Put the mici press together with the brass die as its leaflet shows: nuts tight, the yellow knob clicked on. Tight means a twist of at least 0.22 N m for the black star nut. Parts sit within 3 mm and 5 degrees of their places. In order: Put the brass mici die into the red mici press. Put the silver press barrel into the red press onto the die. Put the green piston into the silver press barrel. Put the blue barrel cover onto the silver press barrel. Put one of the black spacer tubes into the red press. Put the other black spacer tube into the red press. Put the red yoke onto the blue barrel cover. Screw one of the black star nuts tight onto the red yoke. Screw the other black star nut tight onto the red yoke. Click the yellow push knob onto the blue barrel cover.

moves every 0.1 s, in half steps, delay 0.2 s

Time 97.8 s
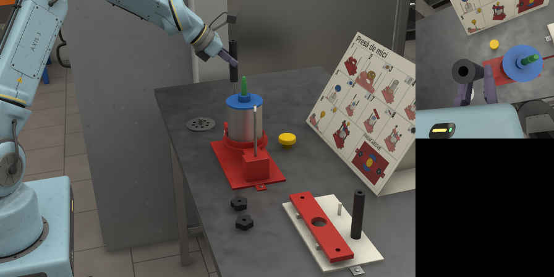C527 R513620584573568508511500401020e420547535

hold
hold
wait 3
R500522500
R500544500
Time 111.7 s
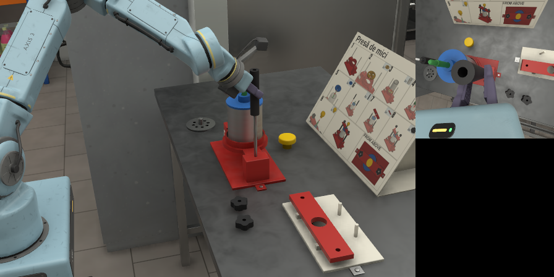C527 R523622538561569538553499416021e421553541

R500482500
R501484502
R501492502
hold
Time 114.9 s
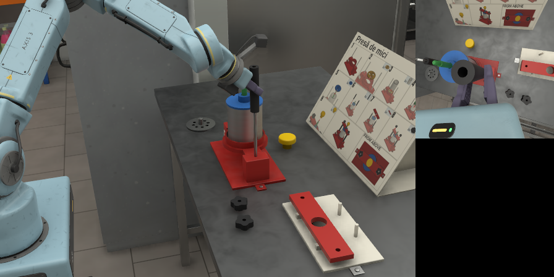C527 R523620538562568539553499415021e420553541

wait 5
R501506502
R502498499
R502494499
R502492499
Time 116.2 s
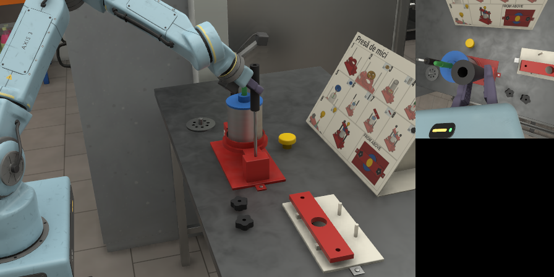C527 R523619538561569538553499416021e420552540

R500508500
R499508498
R500508500
R500508500
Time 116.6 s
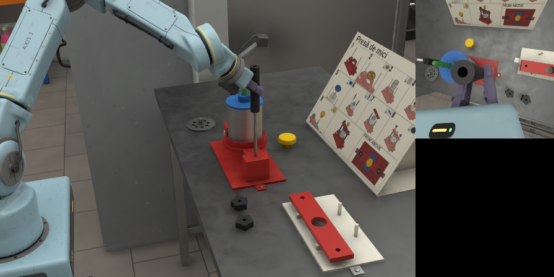C527 R523620538561569538554499416021e420553541

R500506500
hold
hold
R500520500
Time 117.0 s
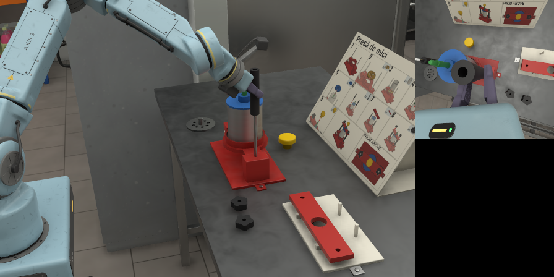C527 R523622538561569538553499416021e421553541

R500544500
R500564500e522540526
R499576498e526550531
R500580500e527554529
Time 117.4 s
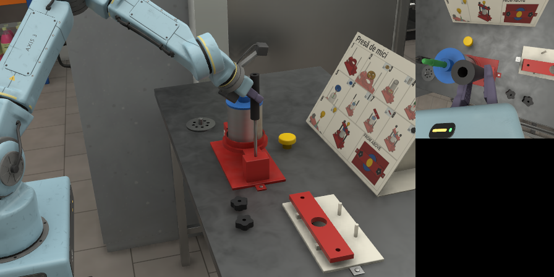C527 R523628538561569538553499415021e424558545

R500580500e526556528
R500562500
R497546500
R499532498
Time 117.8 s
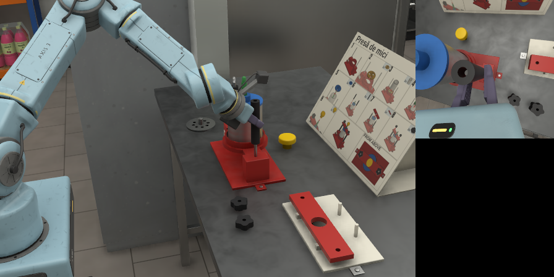C527 R523645538561569538554499416021e429570550

R500522500
R500510500
hold
R500504500
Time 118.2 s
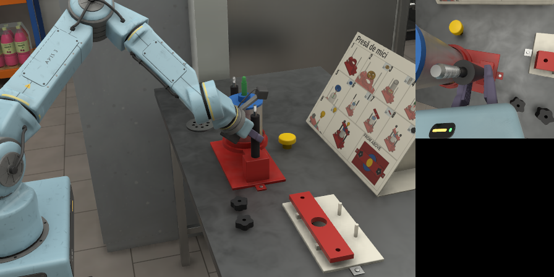C527 R523651538562569539554499416021e431573552

hold
hold
R500502500
R500502500500500500515
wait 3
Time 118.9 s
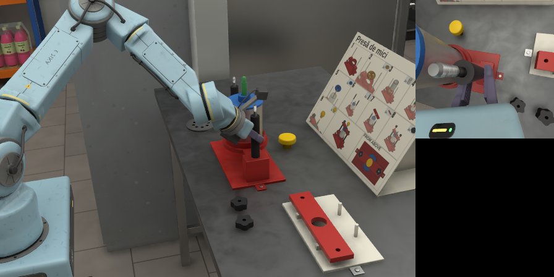C527 R523651538562569539554499416030e431573552

R499498498
R498492494
R494486489
R488478487
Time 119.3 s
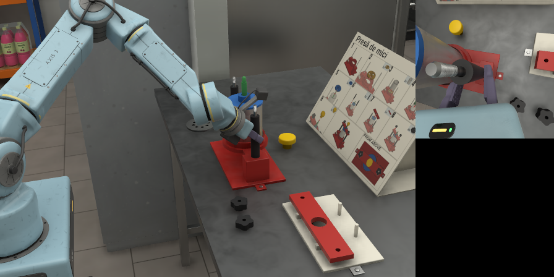C527 R523651538562569539554499416036e431573551

R482472486
R482474486
R487480490
R492488496
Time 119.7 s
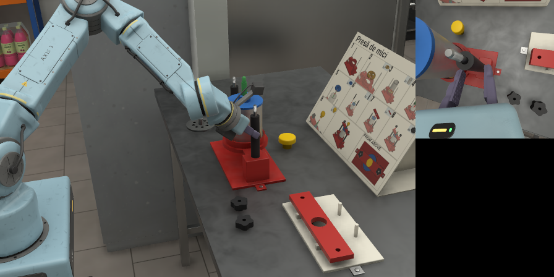C527 R520645535562568539554499416036e428567549

hold
R500500500
hold
R502502499500498500532
R508504487498492501500
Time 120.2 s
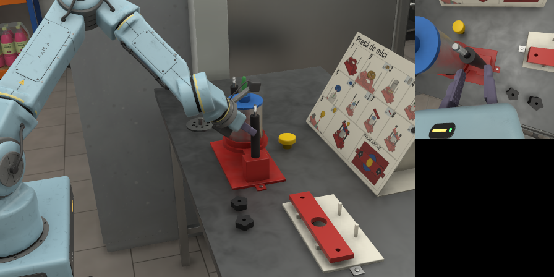C527 R519644534562569539554499416036e427565548

R515508471498484504500
R525510453496474505500e568498454
R529514445496468505500
R532518443496466505500
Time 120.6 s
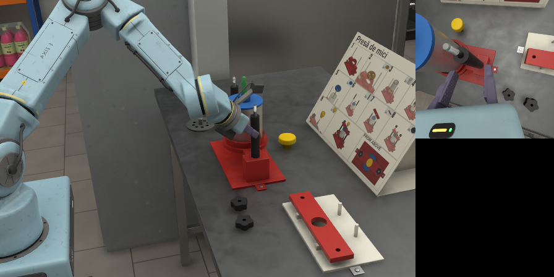C527 R521645530557570543561499421065e436565542

R534518442496464505500
R535518441494464505500
R537518442494464505500
R538520444494464505500
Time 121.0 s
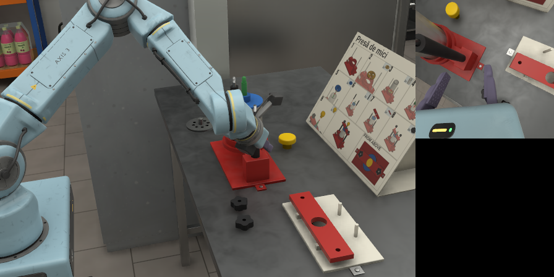C527 R528649517541574553579500439068e453566527

R540522447495464504500
R543522450494464502500e560542437
R545524451492466503500
R547524452492466503500
